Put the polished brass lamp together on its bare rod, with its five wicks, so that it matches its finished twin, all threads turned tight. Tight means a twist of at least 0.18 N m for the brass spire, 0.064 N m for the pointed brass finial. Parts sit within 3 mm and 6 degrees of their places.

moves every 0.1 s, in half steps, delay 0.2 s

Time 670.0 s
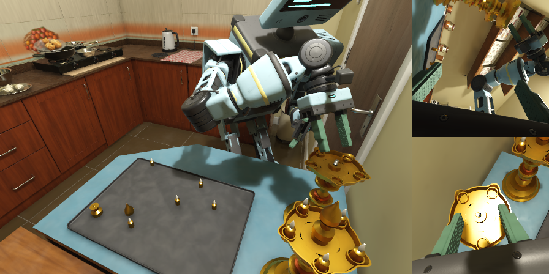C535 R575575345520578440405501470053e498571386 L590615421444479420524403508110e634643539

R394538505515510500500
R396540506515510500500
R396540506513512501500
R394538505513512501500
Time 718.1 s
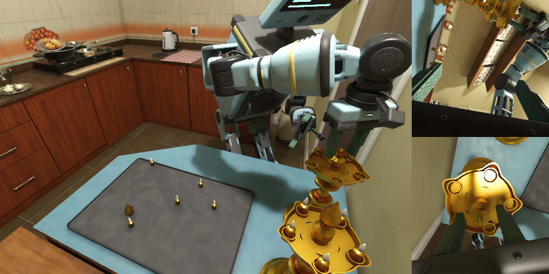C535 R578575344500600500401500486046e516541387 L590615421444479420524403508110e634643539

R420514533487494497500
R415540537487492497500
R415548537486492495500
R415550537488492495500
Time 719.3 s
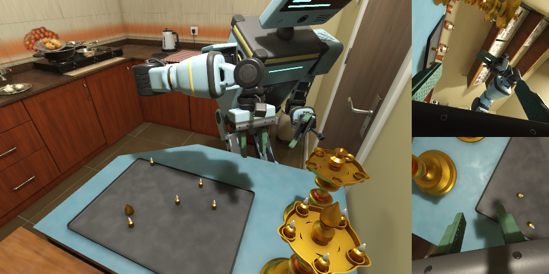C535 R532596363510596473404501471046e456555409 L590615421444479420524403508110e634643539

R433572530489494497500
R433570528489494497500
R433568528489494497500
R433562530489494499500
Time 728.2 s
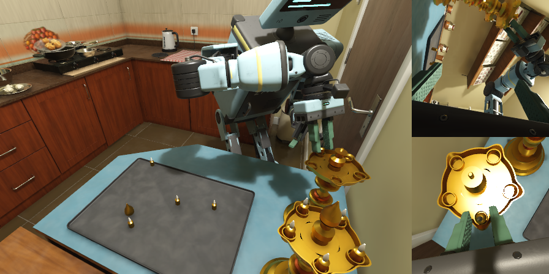C535 R576584354516588456405500467028e491548389 L590615421444479420524403508110e634643539

R456444505500508500500
R423474508500510500500
R401504509500512500500
R391514510500516500500e415518539
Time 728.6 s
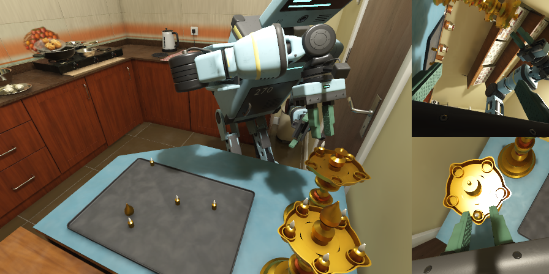C535 R571573355514588455404500470028e489544391 L590615421444479420524403508110e634643539

R393516511501516502500e417518545
R393514511501516502500e418520550
R394516513500516500500e423524555
R394516515500514500500e423528561
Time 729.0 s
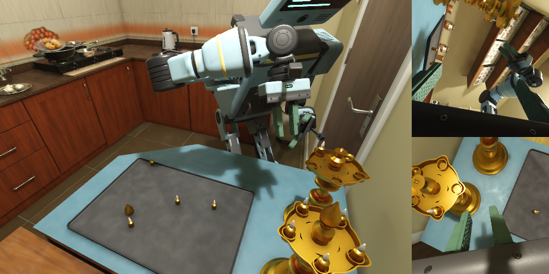C535 R546575357509588454402500482028e466549402 L590615421444479420524403508110e634643539

R396520521501514502500e428528566
R399522524501514502500
R400524530502514499500
R401526534502516499500
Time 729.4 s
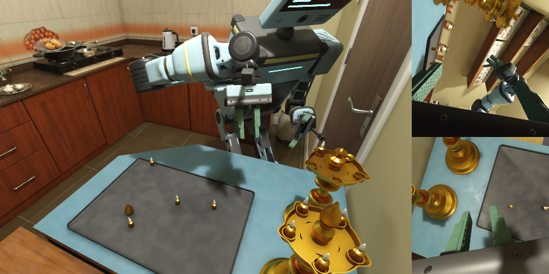C535 R523579361503588453400500493028e450555416 L590615421444479420524403508110e634643539

R402528538501516502500
R408530543501514502500
R409532549500514500500
R412534552500514500500
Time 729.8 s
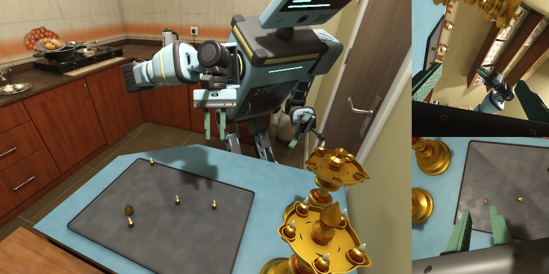C535 R504584367499588453400500503028e441560430 L590615421444479420524403508110e634643539

R415534555500514500500e479538609
R418536559500514500500e486542611
R420538558500514500500e495538615
R421538560502512501500e502532617
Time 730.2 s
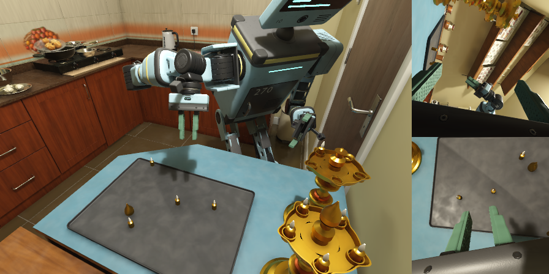C535 R485591379494588453401500513028e434568453 L590615421444479420524403508110e634643539

R421536560500512500500e515530614
R419538561500514500500e524532614
R419536561500512500500e532530607
R420536558500512500500e537526602
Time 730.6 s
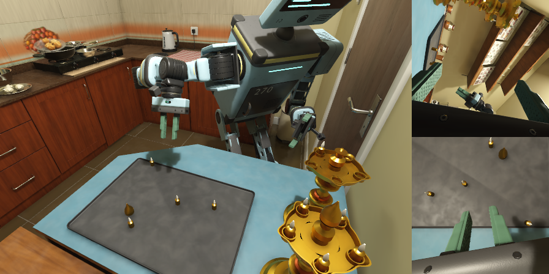C535 R467599391490588454403500522028e434576479 L590615421444479420524403508110e634643539

R434534548500510500500e535518578
R460526529501506502500e522512546
R483518513501504502500
R491516506
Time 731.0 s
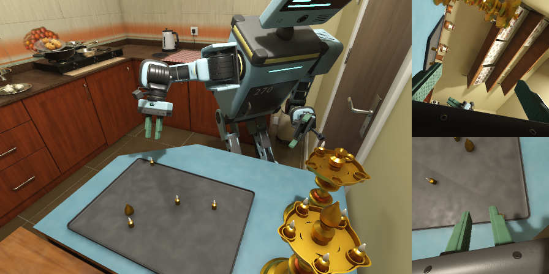C535 R451607403486588455405501531028e441581500 L590615421444479420524403508110e634643539

R491514506500502500500
R489514507
R489516507500502500500
R491516506e505492513
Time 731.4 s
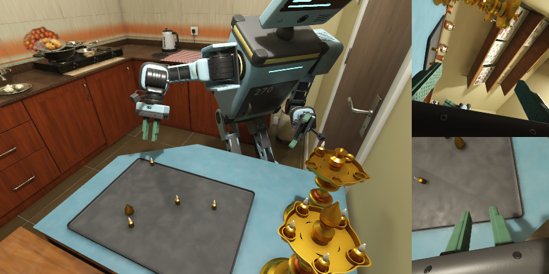C535 R448611406485588455405500532028e443583504 L590615421444479420524403508110e634643539

R489514507500502500500e497436519
R489516507500504500500e493376520
R493536506e495398512
R497564503500504500500
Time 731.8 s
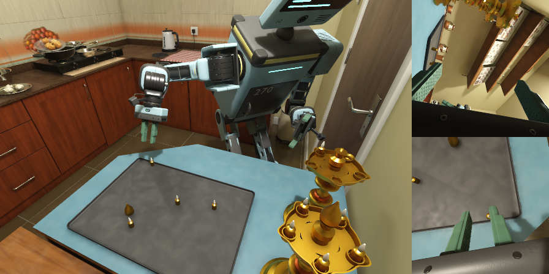C535 R445614407484588456406500534028e444578507 L590615421444479420524403508110e634643539

R496568501e497500495
R498556501500502500500e494492493
R501532502500502500500e496490491
Re498496494
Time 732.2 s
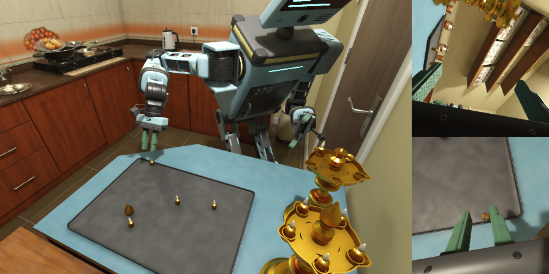C535 R444626408483588456407500536028e443566508 L590615421444479420524403508110e634643539

hold
R500500500
hold
R500508500e498492499
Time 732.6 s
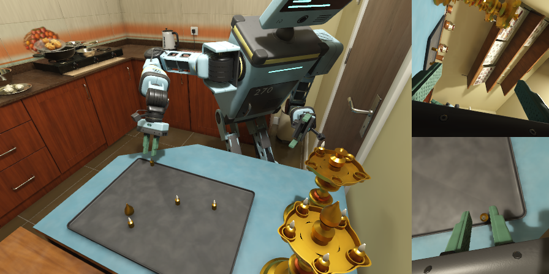C535 R444630408482588457407500537028e442564507 L590615421444479420524403508110e634644539

R501520502e497490495
R501534502e494490491
R499544502e492488484
R498540501e491488480
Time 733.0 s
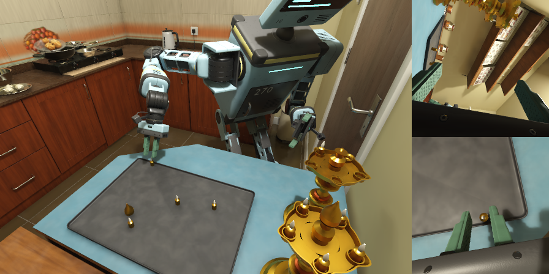C535 R444633408482588457407500537028e442563506 L590615421444479420524403508110e634643539

R500532500e492492484
R502518499e495496489
hold
hold
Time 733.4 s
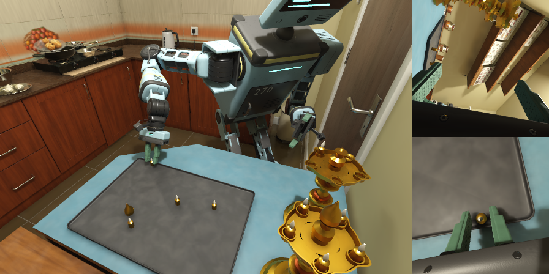C535 R444640408482588456407500537028e440561502 L590615421444479420524403508110e634643539

hold
R499500502500500500473
hold
R500500500e498490492
Re497486495
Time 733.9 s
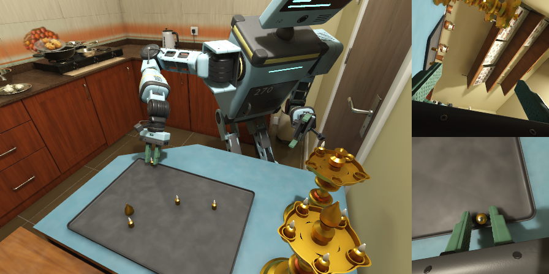C535 R444641409482588456407500537028e440561502 L590615421444479420524403508110e634643539

hold
hold
hold
hold
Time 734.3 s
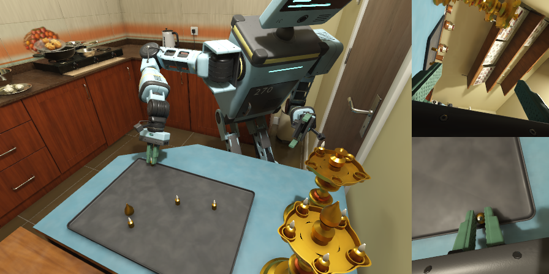C535 R444641409483588456407500537014e439559501 L590615421444479420524403508110e634643539

hold
R500486500e500480500
R502468499e502464499
R502442499
R502418499
R513412488500496500500
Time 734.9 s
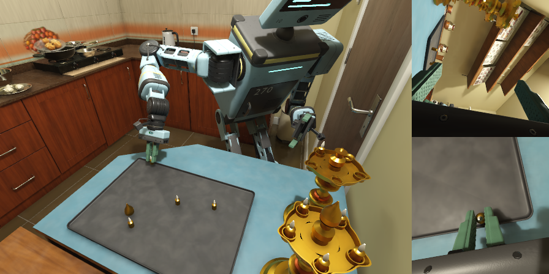C535 R445636409483588457407500537014e440553501 L590615421444479420524403508110e634643539

R533418467500492500500
R550432446500490500500
R565450433500488500500e472504431
R570460428500486500500e469514413
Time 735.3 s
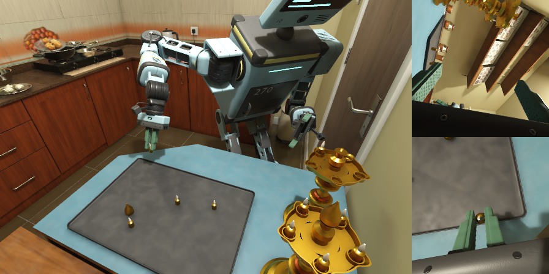C535 R449618404484588456406500534014e440544498 L590615421444479420524403508110e634643539

R571462425500486500500e471514406
R571462425500486500500e478514398
R571462425500486500500e483520395
R574462427500484500500
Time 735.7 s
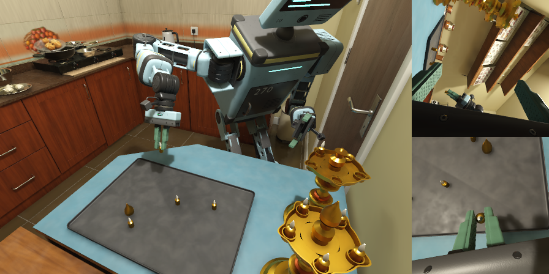C535 R462610390488588455403500525014e435547483 L590615421444479420524403508110e634643539

R576462428500484500500
R580460436498484501500
R582458441498484501500
R588456448499484498500
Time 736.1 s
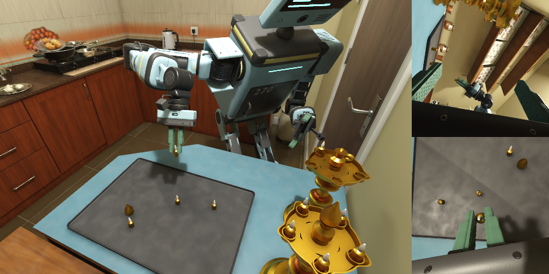C535 R479602375493589454401500514014e433551460 L590615421444479420524403508110e634643539

R591456453499484498500
R593456459500484500500
R595456467498484501500
R599456474498484501500e560522397
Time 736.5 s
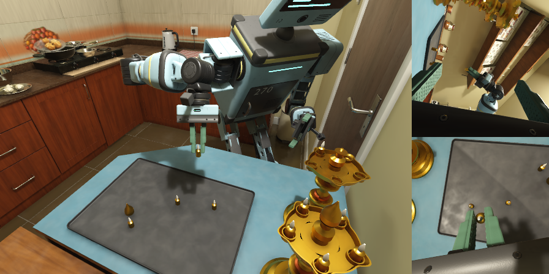C535 R498592363499589454400500502014e438558436 L590615421444479420524403508110e634643539

R600456480500484500500e566508406
R599454482500484500500e572502413
R599456484500484500500
R601458484500484500500
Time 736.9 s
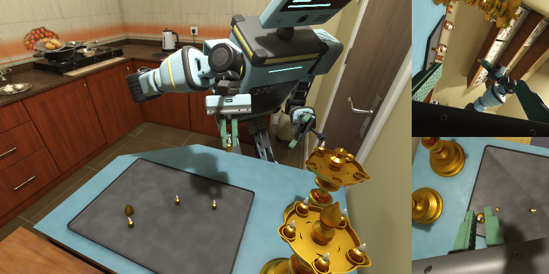C535 R519583358504588453400500490014e451563414 L590615421444479420524403508110e634643539

R601458482500484500500
R595468475498486501500e578476449
R591480468498488499500e574476458
R585490463499488498500e566472468
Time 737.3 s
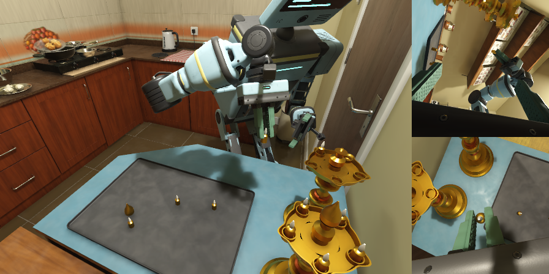C535 R540573354510589455402500479014e470563398 L590615421444479420524403508110e634643539

R582498458500490500500e565476473
R565512462498494499500e549492481
R545540474499496498500
R523546486
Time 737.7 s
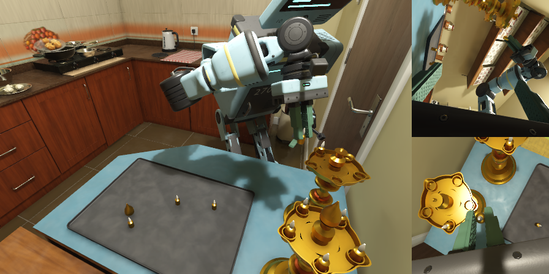C535 R559570347513589456404500470014e485556390 L590615421444479420524403508110e634643539

R509542494
R504530499
R502514499
hold
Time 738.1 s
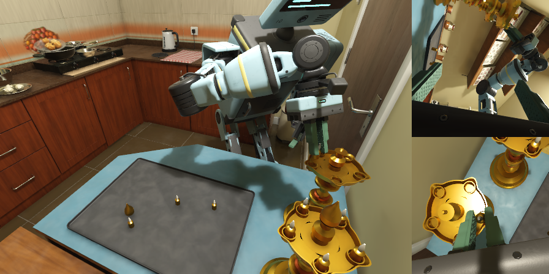C535 R566579343515588456405500469014e489560388 L590615421444479420524403508110e634643539

R498500501
hold
hold
R500502500
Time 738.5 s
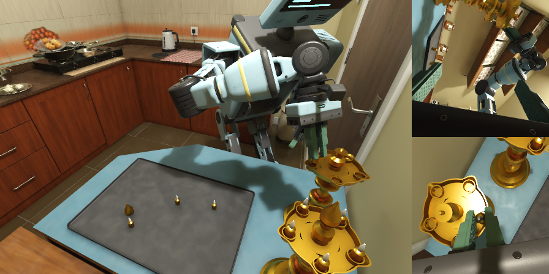C535 R566581343515588455405500469014e489561388 L590615421444479420524403508110e634643539

R500504500
R498508501
R498510501
R500512500
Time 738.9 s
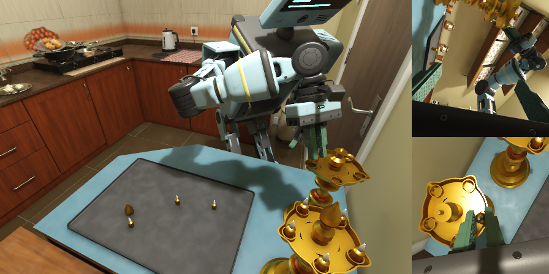C535 R566581343515588456405500469014e489561388 L590615421444479420524403508110e634643539

R500510500
R500510500
R500510500
R500512500
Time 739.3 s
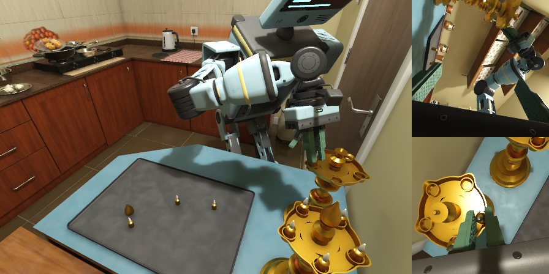C535 R566584343515588456405500469014e488563389 L590615421444479420524403508110e634643539

R500510500
R500510500
hold
R500500500
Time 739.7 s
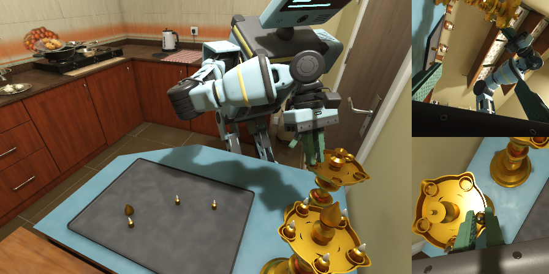C535 R566585343515588455405500469014e488563389 L590615421444479420524403508110e634643539

hold
hold
hold
hold
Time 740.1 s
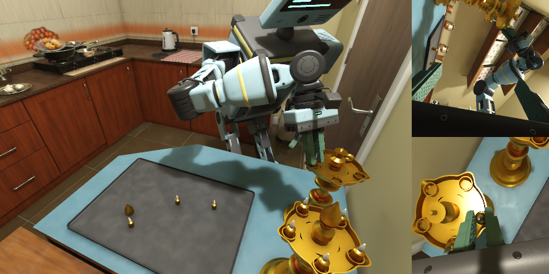C535 R566585343515588456405500469014e488563389 L590615421444479420524403508110e634643539

hold
R500500500500500500514
hold
hold
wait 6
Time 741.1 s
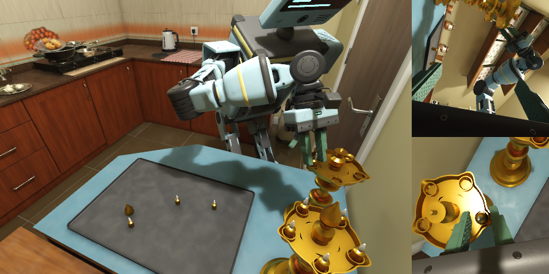C535 R566585343515588456405500469028e488563389 L590615421444479420524403508110e634643539

R500498500
R500490500
R500476500
R495462503
R483452513
R463468526
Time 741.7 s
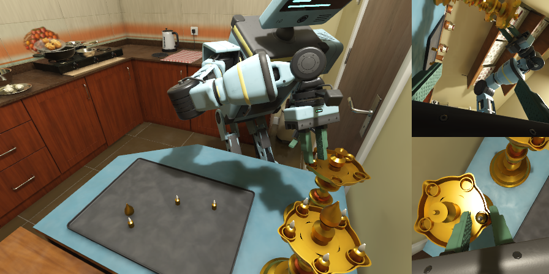C535 R566581343515588455405500469028e489561388 L590615421444479420524403508110e634643539

R445512541
R434550548501500502500
R430562549
R430564547
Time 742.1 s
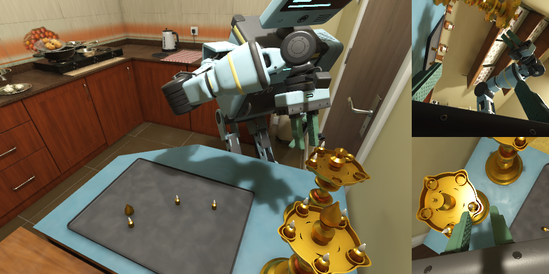C535 R559578348515588455405500469028e482561391 L590615421444479420524403508110e634643539

R430568539
R428570527
R428574510
R429576496
